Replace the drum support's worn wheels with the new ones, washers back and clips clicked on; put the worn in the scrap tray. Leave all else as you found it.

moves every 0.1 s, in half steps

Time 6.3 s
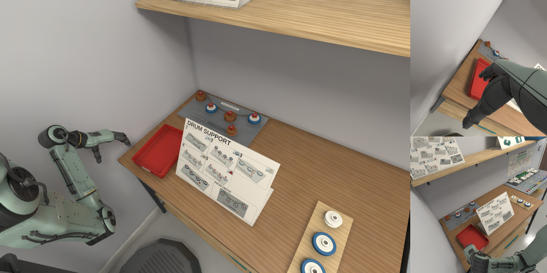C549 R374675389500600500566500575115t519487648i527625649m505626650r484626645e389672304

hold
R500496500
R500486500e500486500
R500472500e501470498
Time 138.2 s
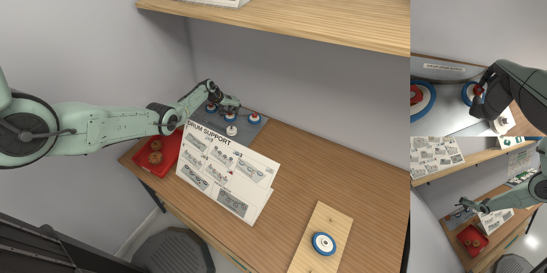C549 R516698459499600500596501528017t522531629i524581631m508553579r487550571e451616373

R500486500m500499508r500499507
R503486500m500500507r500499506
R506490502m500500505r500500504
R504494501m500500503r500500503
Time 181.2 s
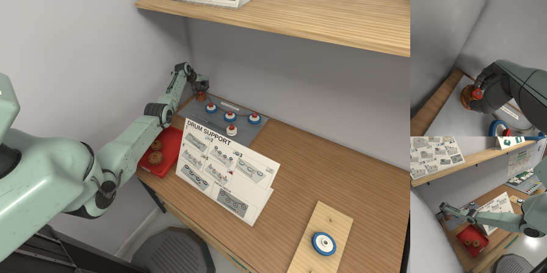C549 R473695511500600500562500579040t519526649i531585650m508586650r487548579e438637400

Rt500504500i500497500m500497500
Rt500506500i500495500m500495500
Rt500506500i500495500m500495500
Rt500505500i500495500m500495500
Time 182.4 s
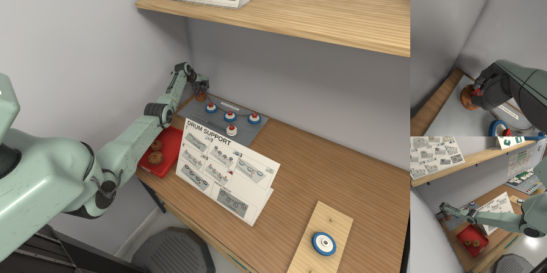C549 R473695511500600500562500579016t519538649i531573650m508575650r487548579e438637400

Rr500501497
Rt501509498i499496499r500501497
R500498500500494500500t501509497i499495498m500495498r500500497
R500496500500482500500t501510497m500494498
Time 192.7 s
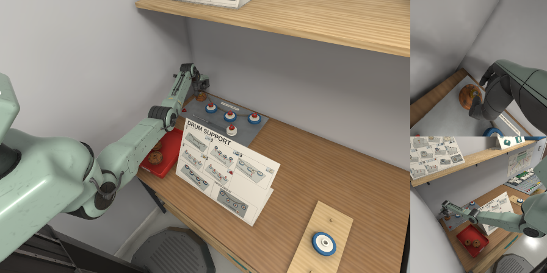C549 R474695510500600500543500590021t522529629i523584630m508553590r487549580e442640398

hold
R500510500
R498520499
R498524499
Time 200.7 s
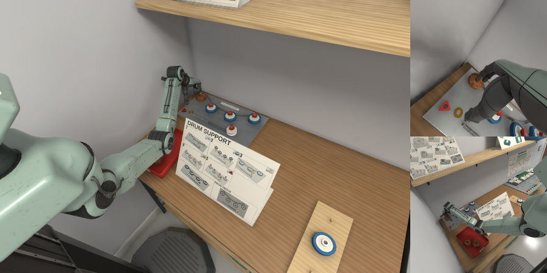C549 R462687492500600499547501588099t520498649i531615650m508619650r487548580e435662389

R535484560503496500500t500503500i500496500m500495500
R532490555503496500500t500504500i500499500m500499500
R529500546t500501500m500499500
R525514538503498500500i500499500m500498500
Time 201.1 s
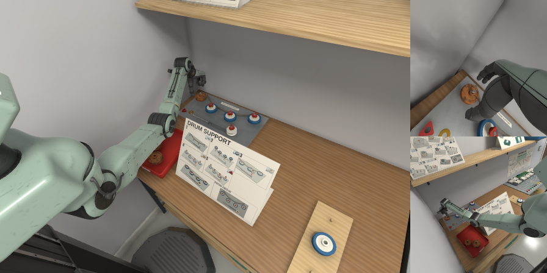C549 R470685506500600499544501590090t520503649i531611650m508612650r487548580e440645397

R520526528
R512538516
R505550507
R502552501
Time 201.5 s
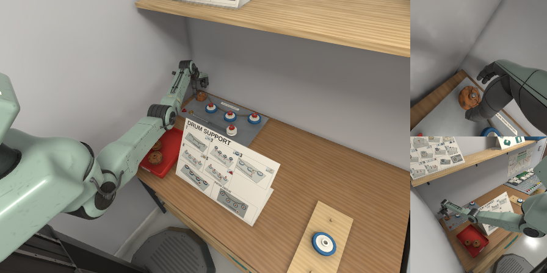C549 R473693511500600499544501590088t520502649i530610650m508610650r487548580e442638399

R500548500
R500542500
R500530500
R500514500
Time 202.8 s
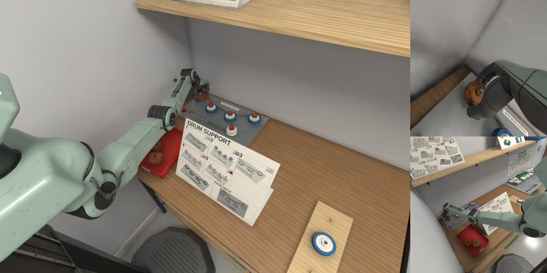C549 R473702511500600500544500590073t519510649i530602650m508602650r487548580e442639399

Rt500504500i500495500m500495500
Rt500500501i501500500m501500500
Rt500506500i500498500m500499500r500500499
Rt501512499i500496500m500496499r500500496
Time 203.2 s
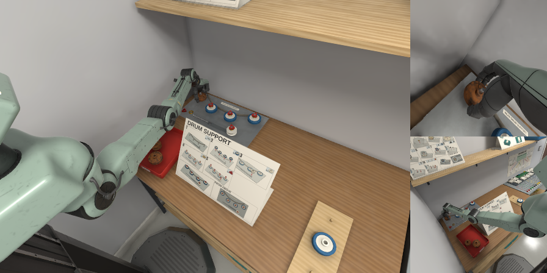C549 R473702511500600500544500590068t519512649i531599650m508600650r487548579e442639399

Rt501517499i499493500m500493499
Rt501515499i499492500m500492499r500500496
Rt501516499i499491500m500491499r500500497
Rr500500497
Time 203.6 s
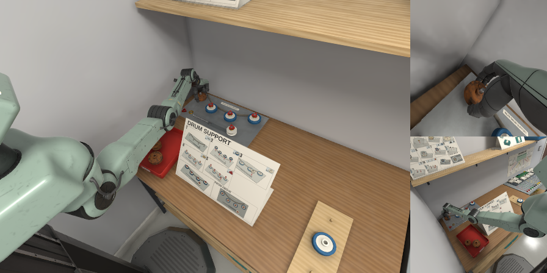C549 R473702511500600500544500590066t520514649i531599650m508600650r487549574e442639399

Ri499491499r500501497
Rr500501497
hold
R500492500r500501497e500496500
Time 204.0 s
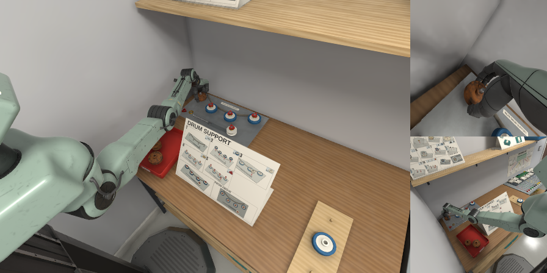C549 R473702511500600500544500590066t520513649i531598650m508599650r487550571e442639399

R500478500e500480500
R500460500e500468500
R500448500r500502498e498464499
R498454499e498466499
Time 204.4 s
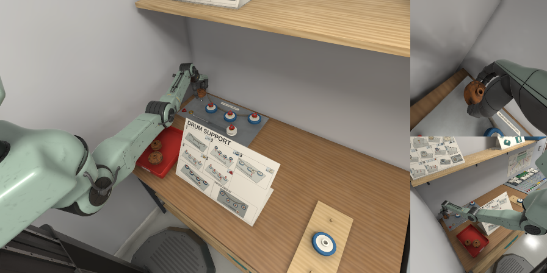C549 R473693511500600500544500590066t520513649i531598650m508599650r486552567e442633399

R500462500e500464500
R500468500e500464500
R500464500e500464500
R500466500e500464500
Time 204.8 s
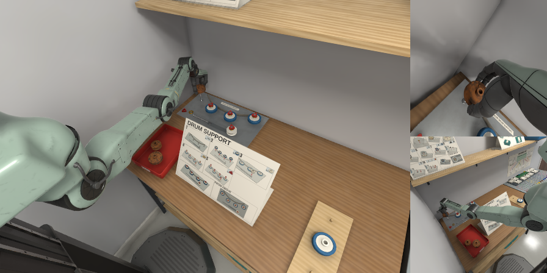C549 R473685511500600500544500590066t520513649i531598650m508599650r486552567e442625399

R501476498e500464500
Re500478500
R500500500
hold
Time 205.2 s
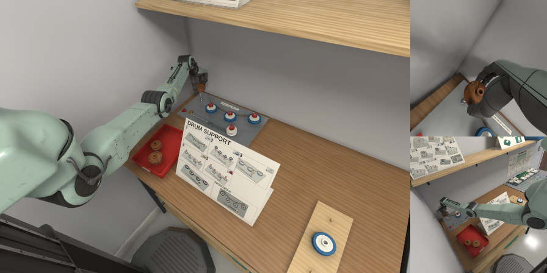C549 R473684511500600500544500590066t520513649i531598650m508599650r486552567e442620399

hold
hold
R495498488
R491500476
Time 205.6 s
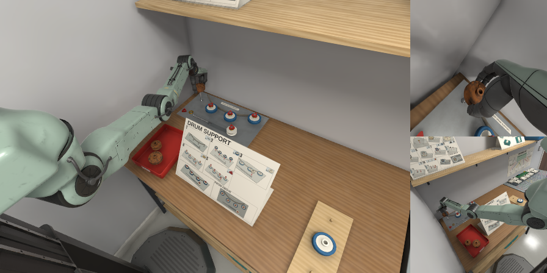C549 R473684509500600500544500590066t520513649i531598650m508599650r486552567e441624398

R488504468
R483500461
R480500456
R480502453500502500500
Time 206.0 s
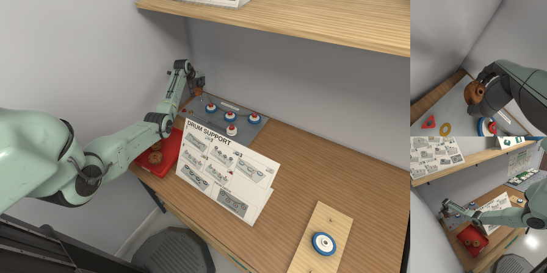C549 R469684501500600501544499590066t520513649i531598650m508599650r486552567e439641390

R478502446
R475502438
R471500432497502500500
R468500424
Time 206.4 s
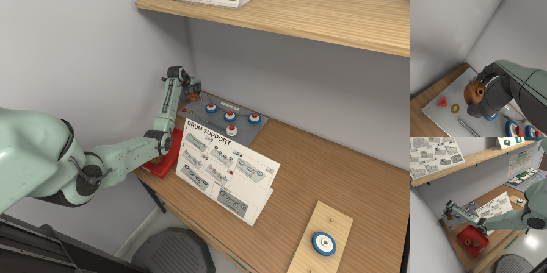C549 R464684489501600501545499589066t520513649i531598650m508599650r486552567e435656380

R465500419
R463500412
R461500408496502502500
R461500405496504502500
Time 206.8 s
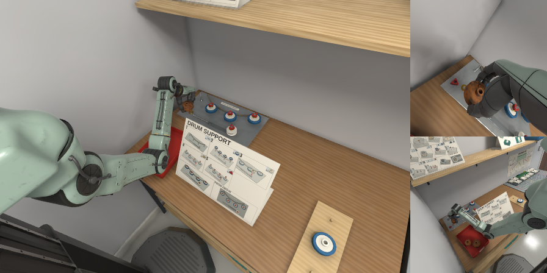C549 R455684467501600501546499589066t520513649i531598650m508599650r486552567e430669366

R460500406
R460500406497502500500
R461500405
R460502403
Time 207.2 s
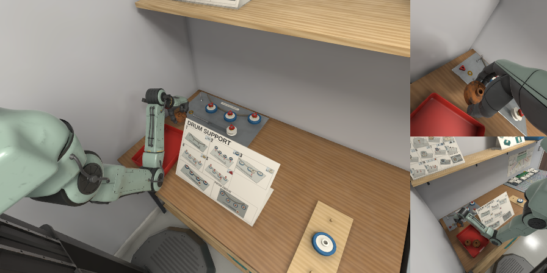C549 R447684449501600502548498588066t520513649i531598650m508599650r486552567e424679352

R458504405496502502500
R460504406
R461508408499502502500
R466518417499502502500
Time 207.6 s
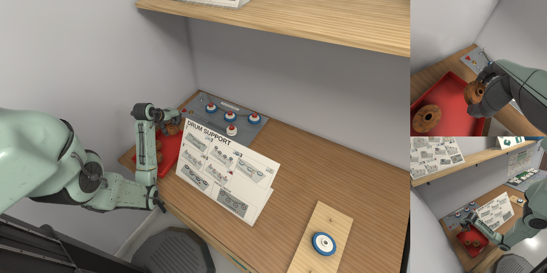C549 R438685425500600502549498587066t520513649i531598650m508599650r486552567e420686335

R473528434
R482532460
R492534482
R498524496497500500500
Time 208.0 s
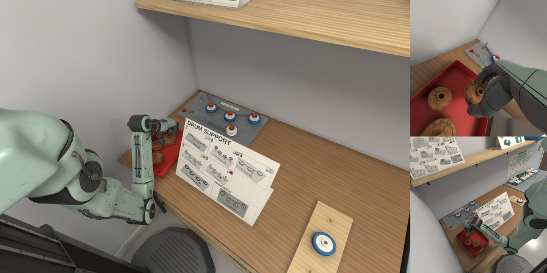C549 R434691418500600501549499587066t520513649i531598650m508599650r486552567e417689323

hold
hold
R497512492
R492528485
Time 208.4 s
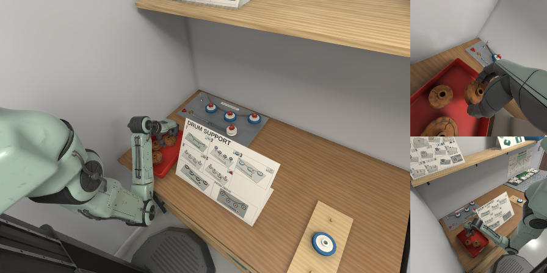C549 R434694417500600500549500587066t520513649i531598650m508599650r486552567e417689321

R494540489
R498544496
R500542500
R502532501
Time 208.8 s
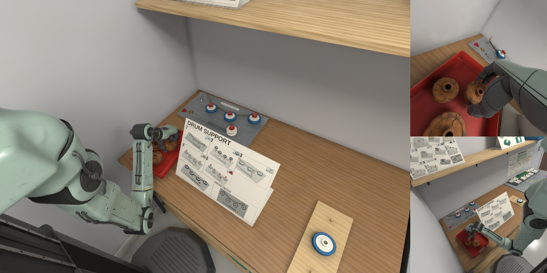C549 R433703416500600500549500587066t520513649i531598650m508599650r486552567e417690314

R501518498
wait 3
Rt500508500i499496500m500496500
Rt500501500i500500501m500499500
Rt500499500i500501500m500501500
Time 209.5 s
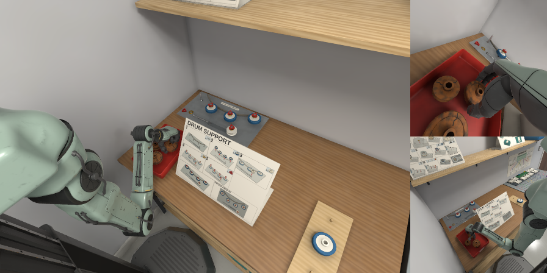C549 R433705416500600500549500587068t520512649i531599650m508600650r486552567e417690313

hold
Rt500499500i500501500m500501500
Rt500499500i500501500m500501500
Rt500495500i500505500m500505500r500500501
Rt500492500i500508500m500508500r500498505
Ri500508500m500507500r500496508
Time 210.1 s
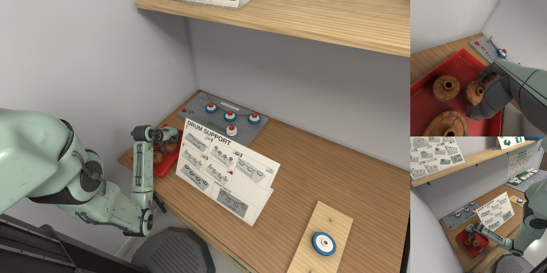C549 R433705416500600500549500587083t520505649i531607650m508607650r487551570e416690313

Rm500504500r500497508
Rr500499506
Rr500500505
hold
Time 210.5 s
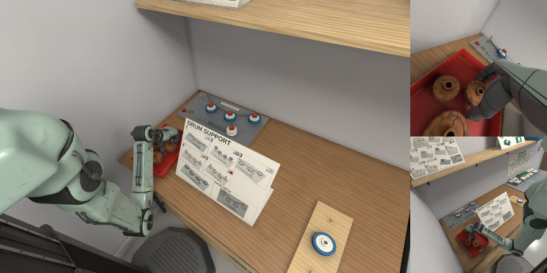C549 R433705416500600500549500587087t520503649i531610650m508609650r487548579e416690313

hold
R499490502
R500476500
R500462500
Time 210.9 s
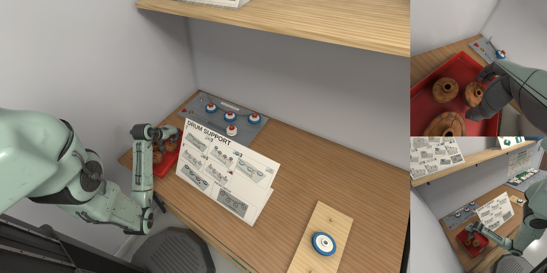C549 R433703416500600500549500587088t520503649i531610650m508609650r487548580e417690314

R500454500
R508450507
R522446517
R542446528499502502500
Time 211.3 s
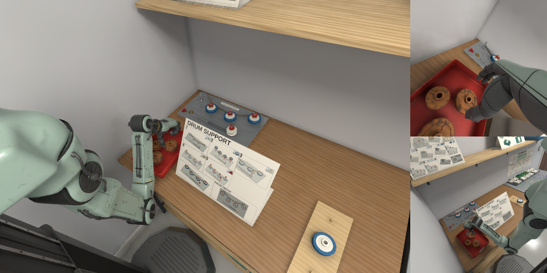C549 R435692417500600501549499587088t520503649i531610650m508609650r487548580e418689323

R559448539
R574448543
R581450541498502499500
R583454536
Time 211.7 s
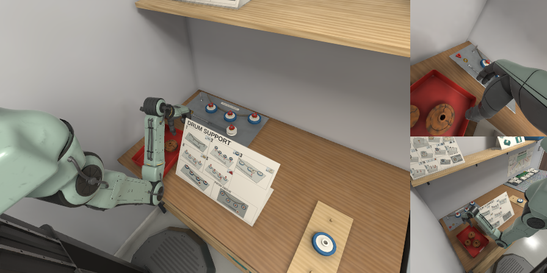C549 R453679427500600499551501586088t520503649i531610650m508609650r487548580e425684340

R587458528
R592460517501502498500
R594464502
R594468489504502498500
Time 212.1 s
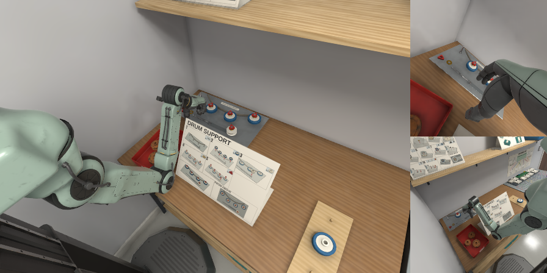C549 R474671430500600500552500586088t520503649i531610650m508609650r487548580e436678350

R595472480
R593476470503500497500
R592480461503500497500
R592484456
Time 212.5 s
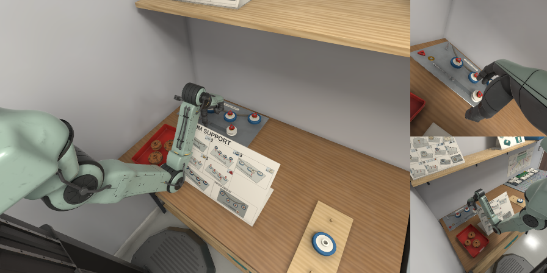C549 R494666423501600502552498586088t520503649i531610650m508609650r487548580e448675349

R589486450501500498500
R586490448
R584492446501500498500
R584494443
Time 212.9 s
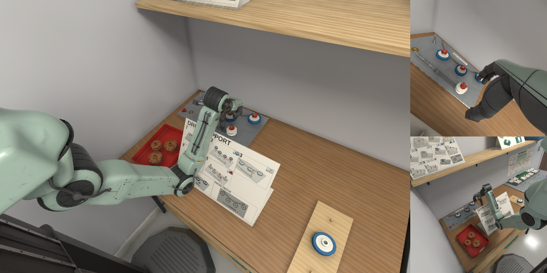C549 R514664411501600503551497586088t520503649i531610650m508609650r487548580e458673345

R584496441501500498500
R581498438
R579500437500498500500
R578502435
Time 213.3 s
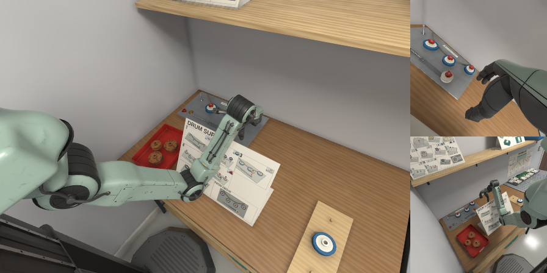C549 R532663397501600503550496587088t520503649i531610650m508609650r487548580e468670338

R576502434
R573504431498500499500
R570506429
R569508425498500499500
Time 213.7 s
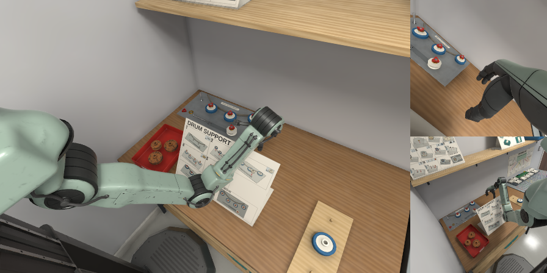C549 R546664384501600503550497587088t520503649i531610650m508609650r487548580e477667330

R567510423
R563512422499500502500
R560514419
R557514417498500499500
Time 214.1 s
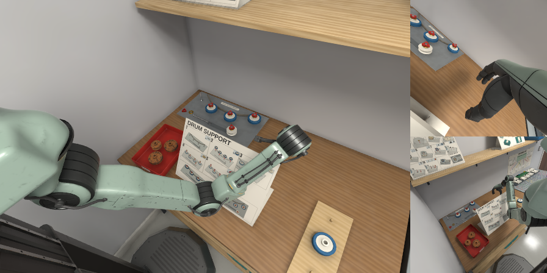C549 R562667364500600502549498587088t520503649i531610650m508609650r487548580e484663321

R551516414498500499500
R545520412
R544520411498500499500
R539522410497500500500
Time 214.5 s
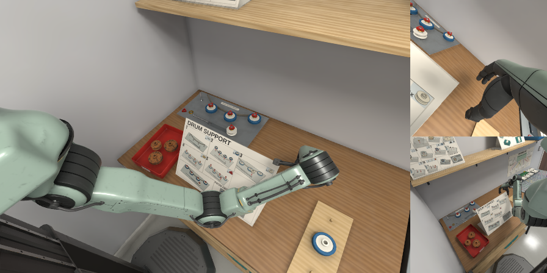C549 R571671347500600502549498587088t520503649i531610650m508609650r487548580e488660311

R533524407
R529524406
R525526405
R522528405
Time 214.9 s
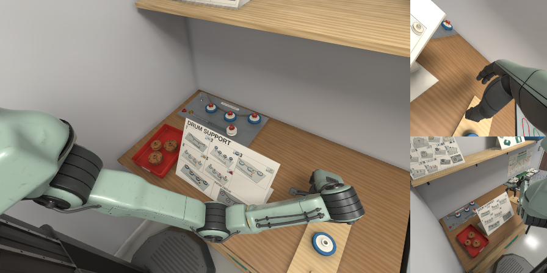C549 R579678323500600501549499587088t520503649i531610650m508609650r487548580e491658301

R519528405
R516530405
R514534406
R511538414498502499500
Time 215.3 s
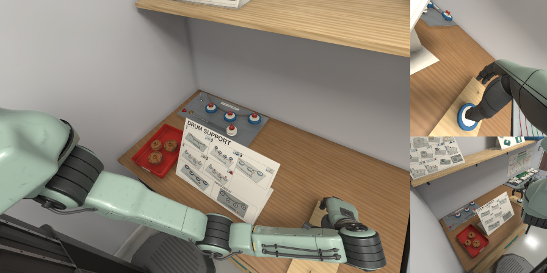C549 R582685302500600501549499587088t520503649i531610650m508609650r487548580e492655290

R508540427
R505538449
R501534474
R499524492
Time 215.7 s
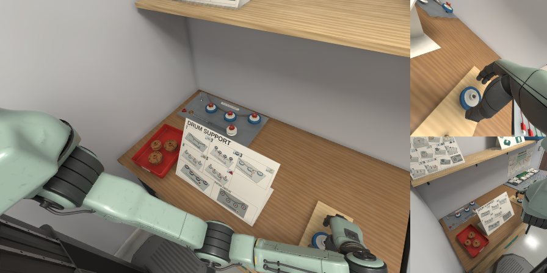C549 R583693293500600501550499587088t520503649i531610650m508609650r487548580e491654285

hold
R500500500
hold
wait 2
R504512501
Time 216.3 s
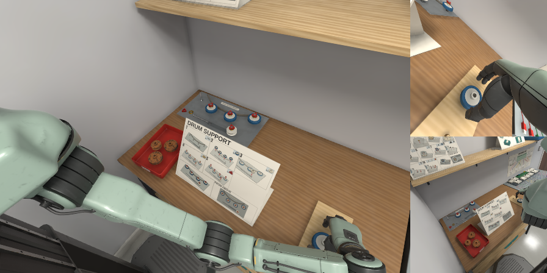C549 R583694292500600500550500587088t520503649i531610650m508609650r487548580e491655285

R507524501
R507530501
R503534500
R500532500
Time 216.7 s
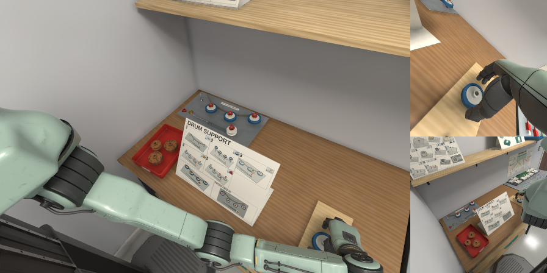C549 R585700292500600500550500587088t520503649i531610650m508609650r487548580e491654285

R497526500
R500514500
R500506500
hold
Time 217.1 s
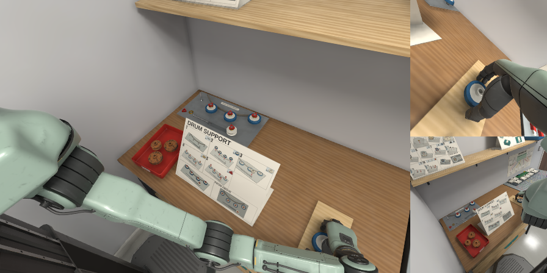C549 R584704292500600500550500587088t520503649i531610650m508609650r487548580e491655285

hold
Ri500499500m500498500
Rt500504500i500496500m500495500
hold
Ri500496500m500495500
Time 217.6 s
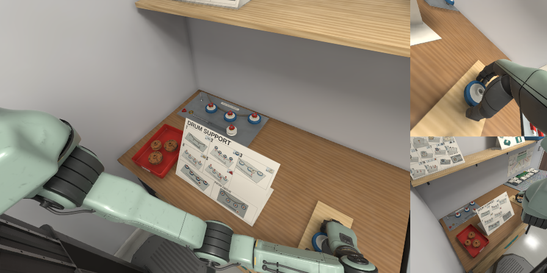C549 R584704292500600500550500587080t520506649i531606650m508605650r487548580e491655285

Rt500503500i500496500m500495500
Rt500504500i500496500m500495500
Ri500496500m500495500
Rt500504500i500496500m500495500
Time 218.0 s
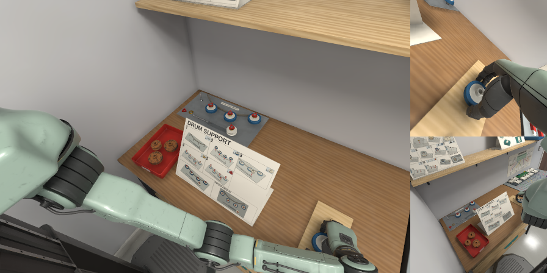C549 R584704292500600500550500587072t520509649i531602650m508600650r487548580e491655285

Rt500504500i500496500m500495500
Rt499499500i500495500m500500499
Ri500495500m500501500
Rt500504500i500499500m500497500
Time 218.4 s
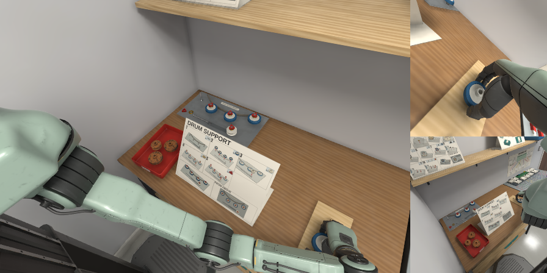C549 R584704293500600500550499587070t519509649i531598650m508599650r487548580e491655285

Rt501511499i499497499m500494499r500500497
Rt501516499i499494499m500492498r500500496
R500496500t500515499i499492499m500492498
R500484500t500516499i499491500m500490499r500500497
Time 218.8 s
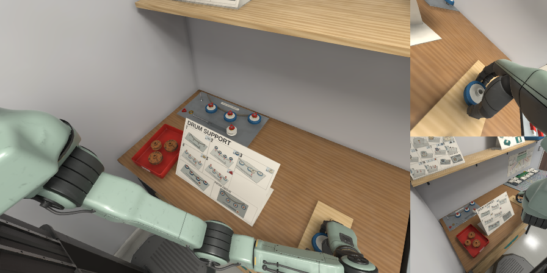C549 R584704292500600500550500587067t520511649i531597650m508597650r487549576e491655285

R500470500r500500497
R497464500r500500497
R500460500m500491498r500501497
R500458500r500501497
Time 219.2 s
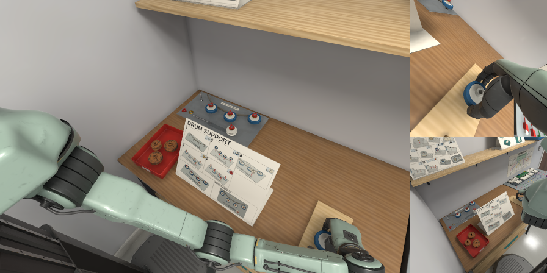C549 R584695292501600500550499587066t519511649i531597650m508596650r487549572e491654285

R500458506
R496460526t500517499r500501497
R495458551
R492460576499502502500
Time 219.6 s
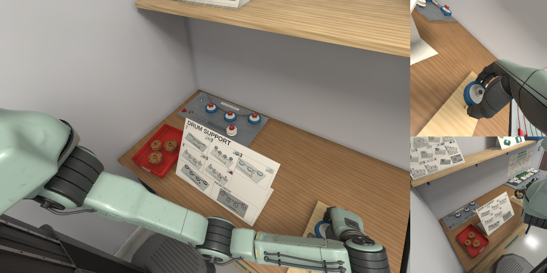C549 R584686300501600500550500587066t519511649i531597650m508596650r487550568e492654287

R489462591r500501499
R485466599
R482470599502502501500
R478474598
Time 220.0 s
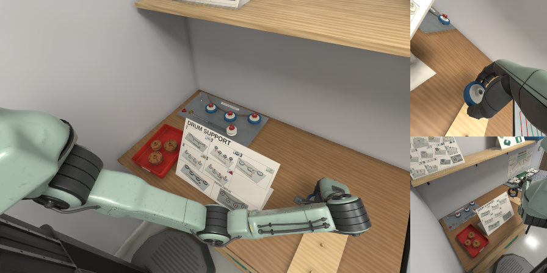C549 R581680319500600500551500586066t519511649i531597650m508596650r486551568e491657298

R475474598500502500500
R471474597500504500500
R468476597
R462478595503502500500
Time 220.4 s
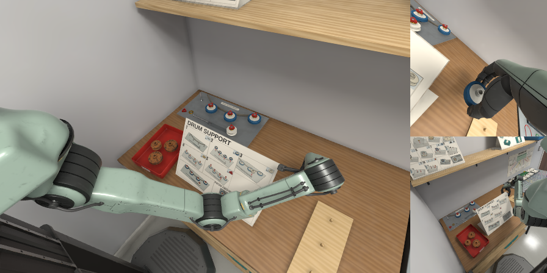C549 R575674341500600499553500585066t519511649i531597650m508596650r486551568e489660309

R458478594503502500500
R452480591500504500500
R446480589500504500500
R443482586503502500500
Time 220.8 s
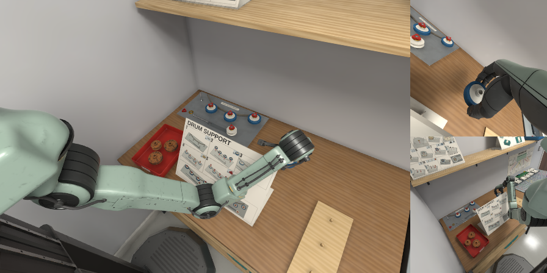C549 R563669364501600500556499583066t519511649i531597650m508596650r486551568e484664319

R440484583503502500500
R436484579503504500500
R432486578503504500500
R429486576501504498500
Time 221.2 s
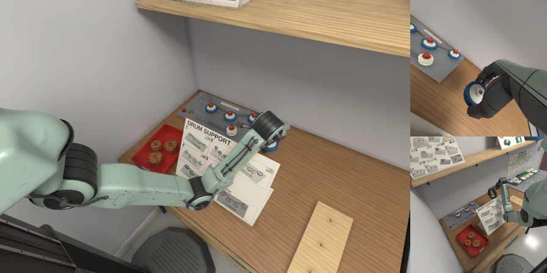C549 R548666381502600502558497581066t519511649i531597650m508596650r486551568e476668328

R425488573501504498500
R425488570503504500500
R422490570
R421490569503502500500
